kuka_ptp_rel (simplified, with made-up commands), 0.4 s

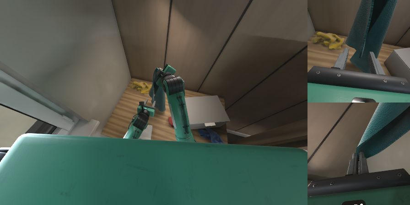R joints 14 -9 -26 121 -11 -70 136, 609 -9 1283, 88 27 -38, -47 52 -71, 4. L joints -13 2 -27 113 -27 -33 25, 522 48 1068, 92 -22 -34, -23 -97 1, 49. Torso joints 926. Base. Head 3 58. Camera 123 4 1702, 53 3 -85, 5 -100 0

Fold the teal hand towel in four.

R: GRIP(5.6)
L: PTP_REL {A1 3.24, A2 1.89, A3 -0.86, A4 -2.59, A5 3.45, A6 0.86, A7 -0.43}
L: GRIP(46.0)
